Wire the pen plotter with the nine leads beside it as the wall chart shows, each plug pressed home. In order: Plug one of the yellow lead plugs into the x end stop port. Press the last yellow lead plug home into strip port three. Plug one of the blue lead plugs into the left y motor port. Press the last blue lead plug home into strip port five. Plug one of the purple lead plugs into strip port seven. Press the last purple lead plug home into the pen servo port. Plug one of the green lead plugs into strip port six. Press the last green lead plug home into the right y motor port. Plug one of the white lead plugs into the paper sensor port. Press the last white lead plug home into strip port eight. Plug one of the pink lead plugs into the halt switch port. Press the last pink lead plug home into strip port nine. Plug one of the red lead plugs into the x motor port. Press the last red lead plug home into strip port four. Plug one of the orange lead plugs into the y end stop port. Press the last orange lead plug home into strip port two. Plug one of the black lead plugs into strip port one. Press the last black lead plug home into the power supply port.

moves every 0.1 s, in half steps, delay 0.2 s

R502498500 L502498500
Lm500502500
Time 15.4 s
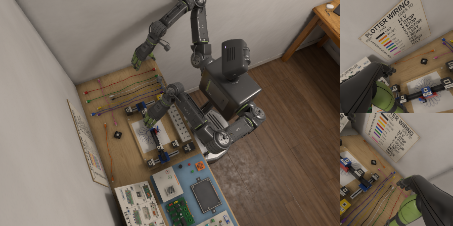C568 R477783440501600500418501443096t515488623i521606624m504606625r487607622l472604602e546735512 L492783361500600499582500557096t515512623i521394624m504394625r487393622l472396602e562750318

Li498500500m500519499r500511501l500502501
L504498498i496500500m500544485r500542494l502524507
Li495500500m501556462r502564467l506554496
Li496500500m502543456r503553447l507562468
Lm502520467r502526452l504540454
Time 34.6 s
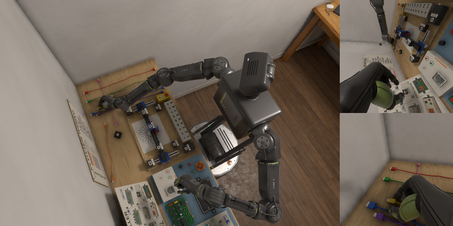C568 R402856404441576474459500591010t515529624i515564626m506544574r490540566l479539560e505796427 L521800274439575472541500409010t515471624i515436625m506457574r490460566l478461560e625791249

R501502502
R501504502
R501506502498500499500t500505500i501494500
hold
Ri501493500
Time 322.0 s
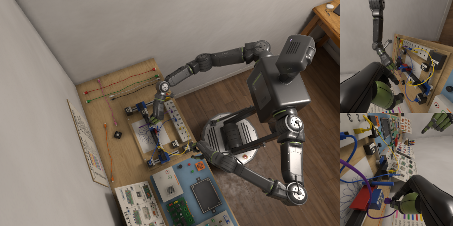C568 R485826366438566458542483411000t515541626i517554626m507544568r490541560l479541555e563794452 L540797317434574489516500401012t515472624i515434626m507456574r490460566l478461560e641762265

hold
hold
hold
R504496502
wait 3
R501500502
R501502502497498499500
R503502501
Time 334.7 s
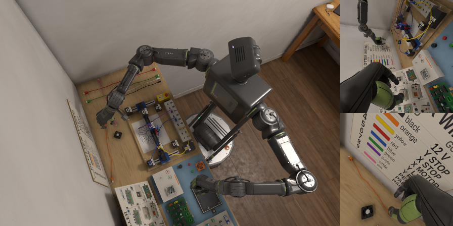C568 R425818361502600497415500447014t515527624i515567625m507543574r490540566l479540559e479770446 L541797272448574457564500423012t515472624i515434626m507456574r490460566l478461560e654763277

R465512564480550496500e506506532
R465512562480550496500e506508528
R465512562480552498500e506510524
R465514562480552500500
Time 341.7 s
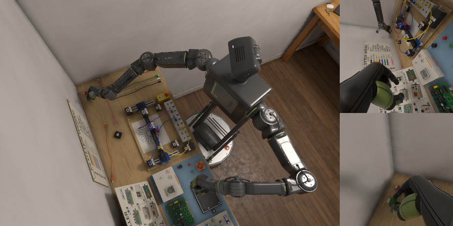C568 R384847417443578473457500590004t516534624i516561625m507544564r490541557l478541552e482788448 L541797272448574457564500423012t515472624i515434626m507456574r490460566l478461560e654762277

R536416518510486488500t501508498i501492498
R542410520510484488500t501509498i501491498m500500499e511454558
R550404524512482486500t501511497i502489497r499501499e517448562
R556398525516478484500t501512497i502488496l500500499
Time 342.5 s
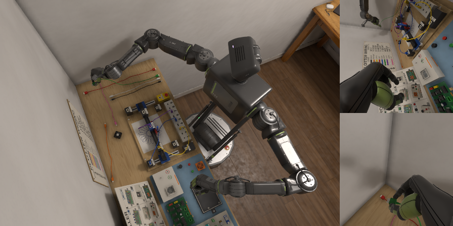C568 R403809426465591477435494576004t516534624i515560625m507545563r490543556l478541551e487770474 L541797272448574457564500423012t515472624i515434626m507456574r490460566l478461560e654763277

R554388521526464488500t501514495
R552388521528462490500
R550390520528462494500
R548392520530460496500
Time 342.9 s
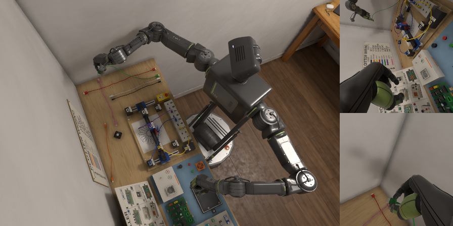C568 R415786431478597487418488556003t516534624i515561625m507545563r489543556l478541551e492765482 L541797272448574457564500423012t515472624i515434626m507456574r490460566l478461560e654762277

R548394516530458498500t501512496i502489496m499500499e504474502
R546396514530458498500t501513496i502487496
R544396514532456502500t501509497i502491497
R542402510532454504500t501505498i501494498
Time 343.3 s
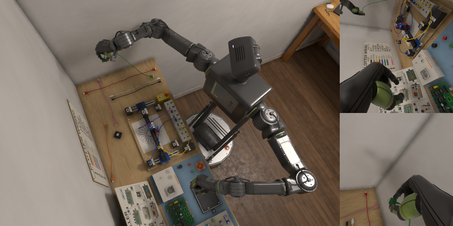C568 R425763435482598503405482525004t516534624i516561625m507545563r489543556l478541551e494761483 L541797272448574457564500423012t515472624i515434626m507456574r490460566l478461560e654762277

R542408500530452504500m500500501l501500501
R544416488530452506500m500500502r500500501
R544426474530450510500t500507499
R544434464528448510500
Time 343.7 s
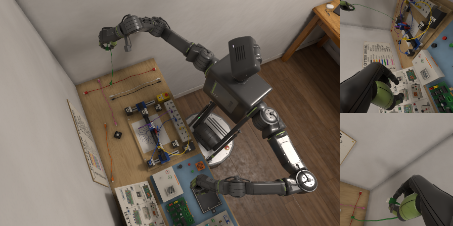C568 R433743437476595517403478487005t517533624i516561625m506545563r489543556l478541551e493755482 L541797272448574457564500423012t515472624i515434626m507456574r490460566l478461560e654762277

R544440456526448510500e496470482
R544446450526448512500
R543450442524446512500
R543456436522446512500
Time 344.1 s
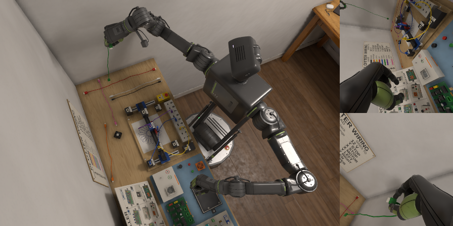C568 R442729429460588524418478448004t517534625i516561625m506545564r490543557l478541552e492750478 L541797272448574457564500423012t515472624i515434626m507456574r490460566l478461560e654762277

R543462430520446514500
R543464426518446514500
R543466422516448514500
R541470420514448514500t500507498i501493498m500500501l500500501e494474466
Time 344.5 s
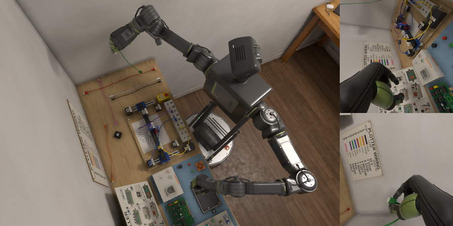C568 R450720414443580519448482417004t517534625i516561625m506545564r490543557l478541552e490744472 L541797272448574457564500423012t515472624i515434626m507456574r490460566l478461560e654762277

R541474418514448512500t500506498
R539476418512450512500t500507498
R535482418508452512500t500508498i501491498m500500499l501500500
R531484422506456510500t500510497i501490497r500500499l500500499
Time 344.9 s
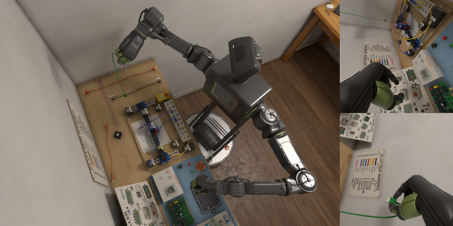C568 R458714396431573503485490402004t517534625i516561625m506545565r490543558l478541552e488739464 L541797272448574457564500423012t515472624i515434626m507456574r490460566l478461560e654762277

R529486430506462510500t500511496i501489496
R527488436506466508500t500507498i501493498
R523490444504470508500t500506498i501494498l501500500
R520492450502472506500m500500501
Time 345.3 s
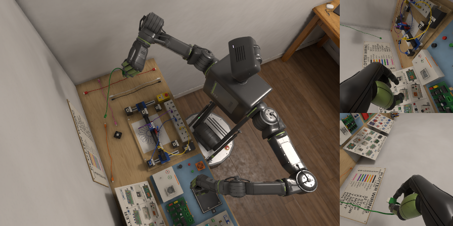C568 R464711378428567485516496401004t517534624i515561625m506544564r490543557l478541552e486736455 L541797271448574457564500423012t515472624i515434626m507456574r490460566l478461560e654762277

R516494458502476504500r500500501l501500501
R514494466502482504500e500492480
R512494474500486504500
R510494480500488504500
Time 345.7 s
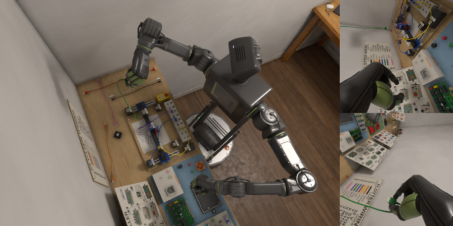C568 R468710367429565473535499406004t517534624i516561625m506544564r490543557l478541552e485735447 L541797271448574457564500423012t515472624i515434626m507456574r490460566l478461560e654762277

hold
R502498498
hold
hold
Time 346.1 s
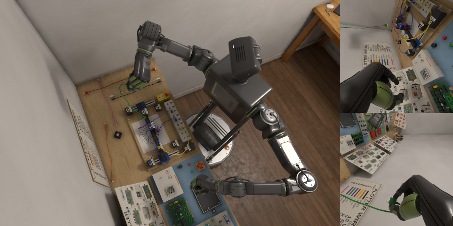C568 R470709363430564468541500409004t517534624i516561625m506544565r490543558l478541552e485734444 L541797271448574457564500423012t515472624i515434626m507456574r490460566l478461560e654762277

hold
R502498504
hold
R502498506
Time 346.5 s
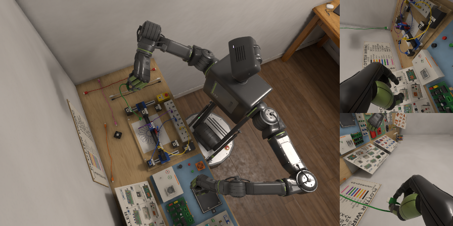C568 R469709363430564468541500409004t517534624i516561625m506544565r490543558l478541552e485734444 L541797271448574457564500423012t515472624i515434626m507456574r490460566l478461560e654762277

hold
hold
hold
hold
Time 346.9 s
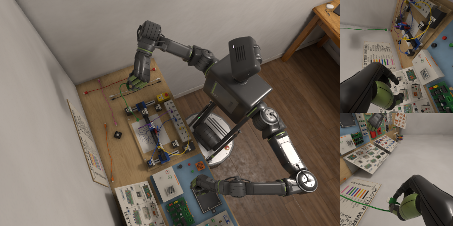C568 R470709363430564468541500409004t517534624i516561625m506544565r490543558l478541552e485734445 L541797271448574457564500423012t515472624i515434626m507456574r490460566l478461560e654762277

hold
hold
hold
hold
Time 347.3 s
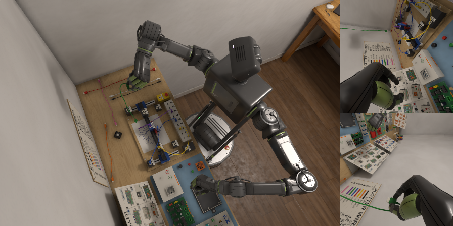C568 R470709363430564468541500409004t517534624i516561625m506544565r490543558l478541552e485734445 L541797271448574457564500423012t515472624i515434626m507456574r490460566l478461560e654762277

hold
hold
hold
hold
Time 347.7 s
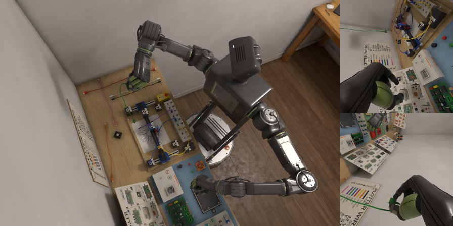C568 R470709363430564468541500409004t517534624i516561625m506544565r490543558l478541552e485734445 L541797271448574458564500423012t515472624i515434626m507456574r490460566l478461560e654762277

hold
hold
hold
hold
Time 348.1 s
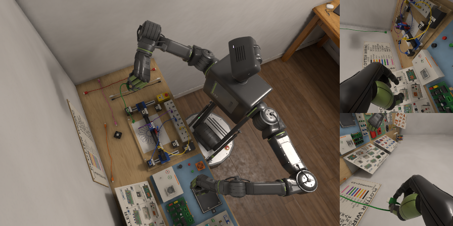C568 R470709363430564468541500409004t517534624i516561625m506544565r490543558l478541552e485734445 L541797271448574458564500423012t515472624i515434626m507456574r490460566l478461560e654762277

hold
B498500500
B491502500
B478506500
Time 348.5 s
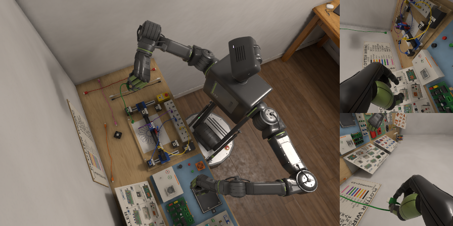C568 R470709363430564468541500409004t517534624i516561625m506544565r490543558l478541552e485734445 L541797271448574458564500423012t515472624i515434626m507456574r490460566l478461560e654762277

B464510499
B452513499
B445514499
B441515500
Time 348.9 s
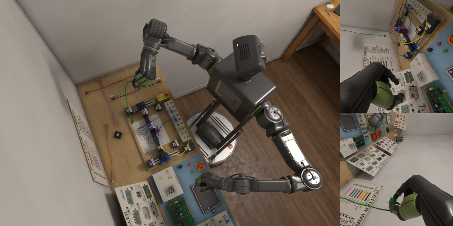C568 R478710368430565469541500409004t517534624i516561625m506544565r490543558l478541552e493734449 L550798276449575458563500423012t515472624i515434626m507456574r490460566l478461560e662762281

B442515500
B447514499
B455512499
B465509499
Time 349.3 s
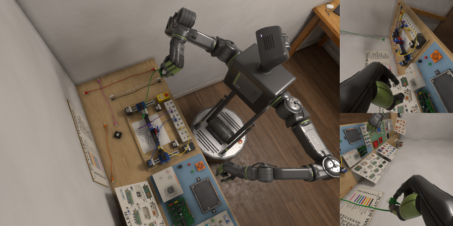C568 R504708380430564468541500409004t517534624i516561625m506544565r490543558l478541552e516734459 L575797288448574457563500423012t515472624i515434626m507456574r490460566l478461560e685762291

B478506500
R492502500
hold
hold
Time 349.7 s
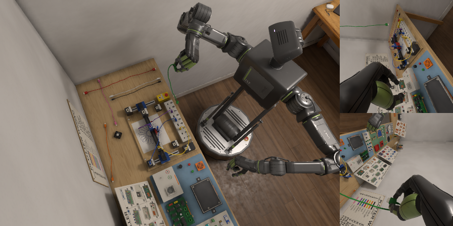C568 R517708386430564469541500409004t517534624i516561625m506544565r490543558l478541552e531734466 L588797294448574458563500423012t515472624i515434626m507456574r490460566l478461560e699762298

hold
hold
hold
hold
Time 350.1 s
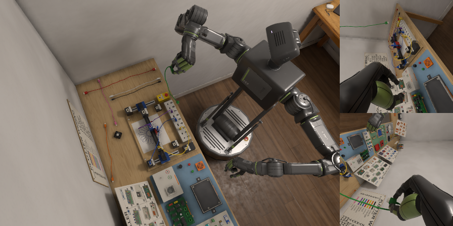C568 R514710384430565469541500409004t517534624i516561625m506544565r490543558l478541552e531734466 L585798292448575458563500423012t515472624i515434626m507456574r490460566l478461560e699762298

hold
hold
hold
hold
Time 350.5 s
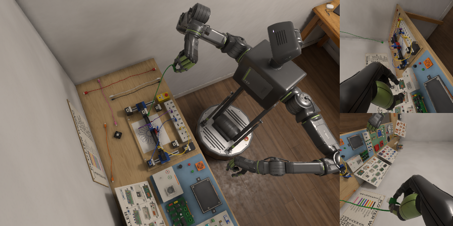C568 R516709385430564469541500409004t517534624i516561625m506544565r490543558l478541552e531734466 L586797293448574458563500423012t515472624i515434626m507456574r490460566l478461560e699762298

hold
R506496506
hold
L498496506500502502500
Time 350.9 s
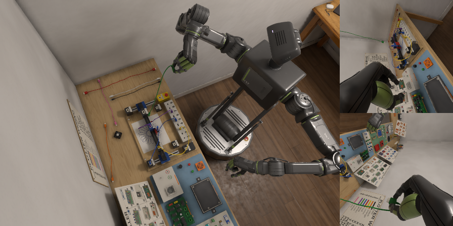C568 R515709385430564469541500409004t517534624i516561625m506544565r490543558l478541552e531734466 L586797293448574458563500423012t515472624i515434626m507456574r490460566l478461560e699762298

L486490514500506506500
L472484526502510510500
L457476541502516516500
L443464557502520524500
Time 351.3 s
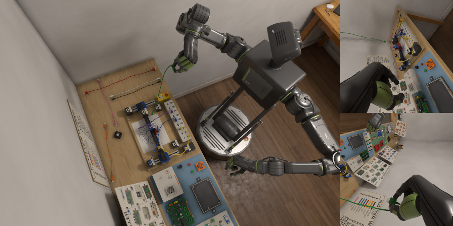C568 R515709385430564469541500409004t517534624i516561625m506544565r490543558l478541552e531734466 L584796295445573459561502421012t515472624i515434626m507456574r490460566l478461560e698762298

L433456569504522530500e456498489
L427446579507524536500e448496489
L421438583509522540500e438498489
L419432585511518542500e432510489
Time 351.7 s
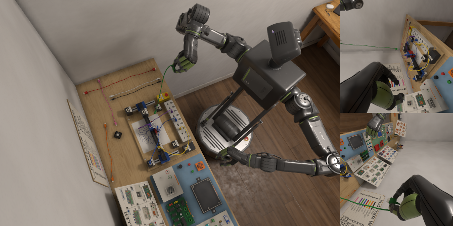C568 R515709385430564469541500409004t517534624i516561625m506544565r490543558l478541552e531734466 L570788307427562471547514413012t515472624i515434626m507456574r490460566l478461560e691762296

L417428585511512544500e422514493
L419432581513506544500e420518497
L423438575515498538500e416522499
L425444565516490532500e410520505
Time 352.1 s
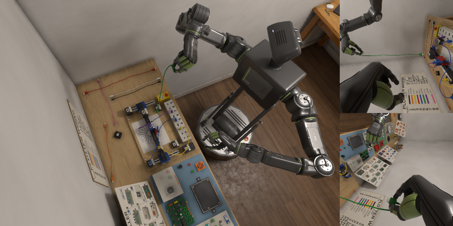C568 R515709385430564469541500409004t517534624i516561625m506544565r490543558l478541552e531734467 L552773326409538484529533410012t515472624i515434626m507456574r490460566l478461560e677763293

L429464559516484522500e408518511
L435484555512478512500e412534517
L443506553508476500500e412540523
L451532555506478486500e416544529
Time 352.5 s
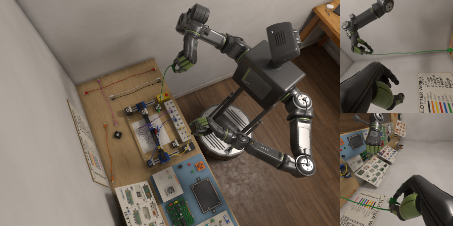C568 R515709385430564469541500409004t517534624i516561625m506544565r490543558l478541552e531735466 L535763339405522479529548417012t515472624i515434626m507456574r490460566l478461560e658766295

L461548561500482476500e420536533
L475558568494488468500e427534537
L491570574491496462500e433536541
L503570580487504460500e439528541
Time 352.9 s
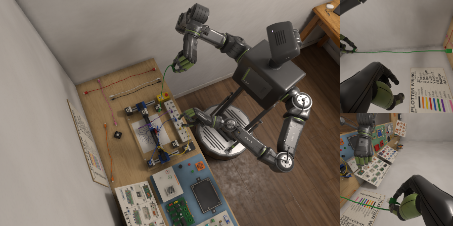C568 R515709385430564469541500409004t517534624i516561625m506544565r490543558l478541552e531734466 L525771350412534466547545424012t515472624i515434626m507456574r490460566l478461560e640773301

L515568582485510460500e445524541
L525560580485514460500e453522539
L531550574485518464500e461522537
L533540566486520470500e466520534
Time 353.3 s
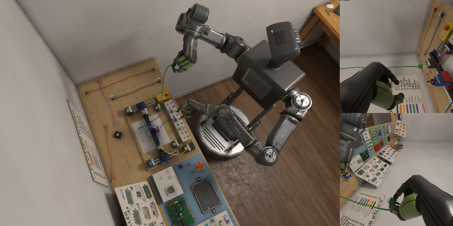C568 R515709385430564469541500409004t517534624i516561625m506544565r490543558l478541552e531734466 L526788368425556465554522419012t515472624i515434626m507456574r490460566l478461560e627780309

L531532554488520476500e474512526
L527522542492516482500e482506518
L520514528496512488500e488508514
L512504514498506494500e494506508
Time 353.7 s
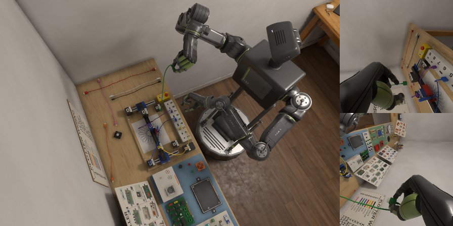C568 R515709385430564469541500409004t517534624i516561625m506544565r490543558l478541552e531734466 L532797381433567469545503411012t515472624i515434626m507456574r490460566l478461560e619784316

L506500504
hold
hold
hold
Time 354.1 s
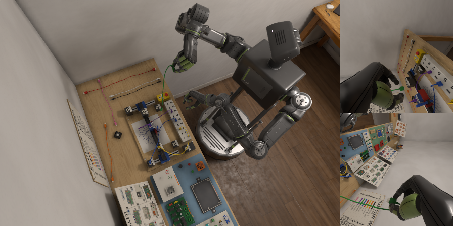C568 R515709385430564469541500409004t517534624i516561625m506544565r490543558l478541552e531734466 L534799384434569470541500409012t515472624i515434626m507456574r490460566l478461560e618785318

hold
hold
L504496498
L506496496
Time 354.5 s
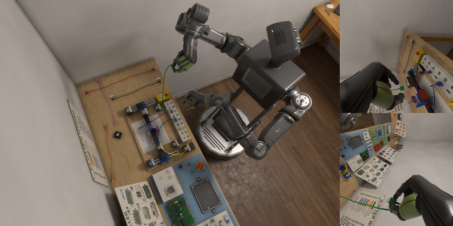C568 R515709385430564469541500409004t517534624i516561625m506544565r490543558l478541552e531734466 L534799384434570470541500409012t515472624i515434626m507456574r490460566l478461560e618785318

hold
hold
hold
hold
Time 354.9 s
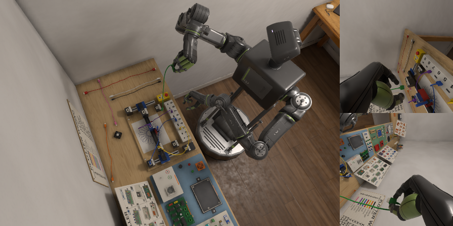C568 R515709385430564469541500409004t517534624i516561625m506544565r490543558l478541552e531734466 L534798383434569470541500409012t515472624i515434626m507456574r490460566l478461560e618785318

hold
L496502498500508500500t500501500
L488504496500516500500
L480506494500522500500
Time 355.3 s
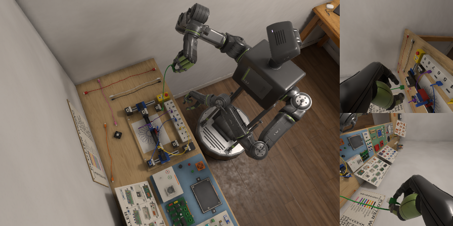C568 R515709385430564469541500409004t517534624i516561625m506544565r490543558l478541552e531734466 L534798384434569471541500409012t515472624i515434626m507456574r490460566l478461560e618785318

L474506494500526500500
L468508492500532500500
L462510491500536500500
L456512491500540500500
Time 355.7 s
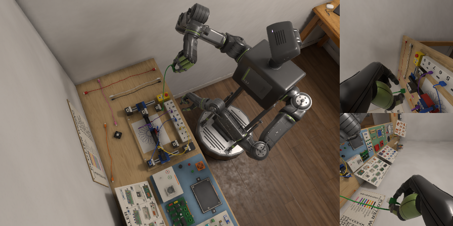C568 R515709385430564469541500409004t517534624i516561625m506544565r490543558l478541552e531734466 L529800383431570483524500403013t515473624i515434626m507456574r490460566l478461560e619784317

L450512493500544500500
L448514495498544500500
L450516497496540500500
L454514501490534502500e453472561
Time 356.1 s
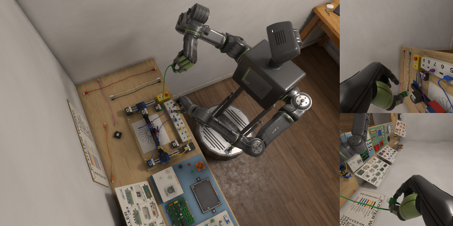C568 R515709385430564469541500409004t517534624i516561625m506544565r490543558l478541552e531734466 L518803382429571504494500400013t515473624i515434626m507456574r490460566l478461560e614784322

L460510503482526506500e455454555
L468506502478518506500e463452551
L474506504478514504500e469458552
L478504506484508504500e475468546
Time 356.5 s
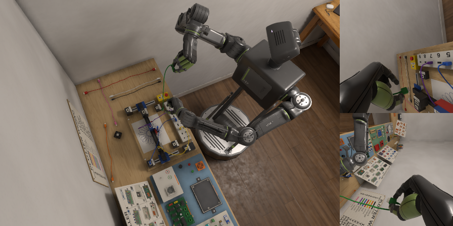C568 R515709385430564469541500409004t517534624i516561625m506544565r490543558l478541552e531734466 L508806383430570514471491405013t515473624i515434626m507456574r490460566l478461560e604779334

L482504506490504504500e481482540
L492500502494500502500e488490524
hold
hold
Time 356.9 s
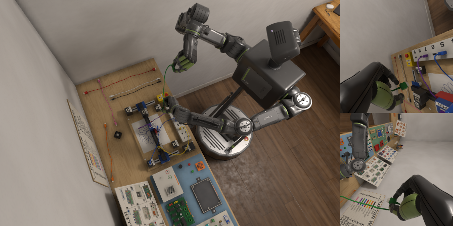C568 R515709385430564469541500409004t517534624i516561625m506544565r490543558l478541552e531734466 L503808384429570511466480408013t515473624i515434626m507456574r490460566l478461560e599772343

hold
L504498500
hold
L504498502502502502500t500498500i500503500
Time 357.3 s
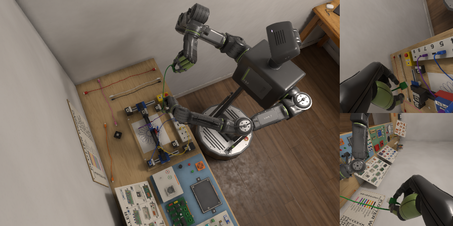C568 R515709385430564469541500409004t517534624i516561625m506544565r490543558l478541552e531734466 L503808384429570510467480408013t515473624i515434626m507456574r490460566l478461560e599772344

L506498502t501493499i501507498m500500498r500500498l501499498
L506498500504504502500t500498500i500502500m500501500r499500500l501500500e500496502
L506498500504504502500t500495499i500505499m500500499r500500499l500500499e500494502
L506498500504502502500t499501500i499499500m500500501r500500501l500500501
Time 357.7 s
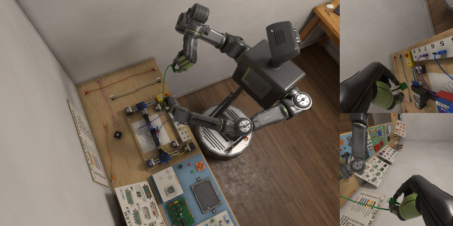C568 R515709385430564469541500409004t517534624i516561625m506544565r490543558l478541552e531734466 L503808384429569512466481408007t515470624i516438625m507456573r490460565l479461559e599772343

L506498502502502502500t500495499i500505499m500500499r500500499l500500499
Lt500501500i500499500m500500501r500500501l500500501
L504496500t501496499i501504499m500500499r500500499l500500499
Lt500499501i500501501m500500501r500500501l500500501
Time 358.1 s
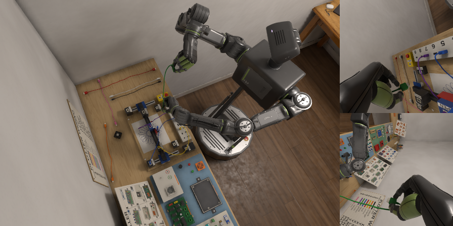C568 R515709385430564469541500409004t517534624i516561625m506544565r490543558l478541552e531734466 L503808384428568515464482408004t515467623i516440624m507456573r490460565l479461559e599772343

hold
Lt500499501i500501501
Lt499496500i500504500
Lt500496500i501505500
Lt500496500
